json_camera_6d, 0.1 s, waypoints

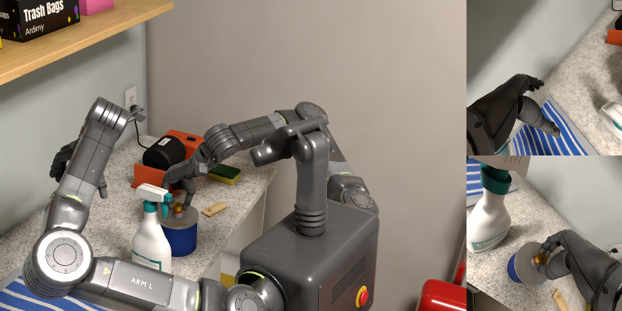R -144 127 1456, -5 88 48, -97 -17 20, 19, tips 15 29 124, 24 63 125, 6 64 126, -10 40 59, -21 40 53. L -325 62 1232, -5 88 48, 78 33 -53, 96, tips 15 12 123, 21 -106 124, 4 -106 125, -13 -107 122, -28 -104 102. Base. Camera 1831, 5 -88 -48
{"right": {"position": [-0.144, 0.127, 1.456], "rotation": [-0.252, 0.454, -0.855, -0.966, -0.167, 0.196], "gripper": 0.019, "thumb": [0.015, 0.029, 0.124], "index": [0.024, 0.063, 0.125], "middle": [0.006, 0.064, 0.126], "ring": [-0.010, 0.040, 0.059], "little": [-0.021, 0.040, 0.053]}, "left": {"position": [-0.325, 0.062, 1.232], "rotation": [0.623, -0.345, 0.702, 0.781, 0.335, -0.528], "gripper": 0.096, "thumb": [0.015, 0.012, 0.123], "index": [0.021, -0.106, 0.124], "middle": [0.004, -0.106, 0.125], "ring": [-0.013, -0.107, 0.122], "little": [-0.028, -0.104, 0.102]}, "base": [0.000, 0.000, 0.000]}

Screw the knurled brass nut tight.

{"right": {"position": [-0.144, 0.128, 1.456], "rotation": [-0.037, 0.479, -0.877, -0.998, -0.064, 0.007], "gripper": 0.020, "thumb": [0.016, 0.029, 0.124], "index": [0.024, 0.065, 0.125], "middle": [0.006, 0.065, 0.125], "ring": [-0.010, 0.040, 0.060], "little": [-0.021, 0.040, 0.054]}, "left": {"position": [-0.325, 0.062, 1.232], "rotation": [0.623, -0.345, 0.702, 0.781, 0.335, -0.528], "gripper": 0.096, "thumb": [0.015, 0.012, 0.123], "index": [0.021, -0.106, 0.124], "middle": [0.004, -0.106, 0.125], "ring": [-0.013, -0.107, 0.122], "little": [-0.028, -0.104, 0.102]}, "base": [0.000, 0.000, -0.001]}
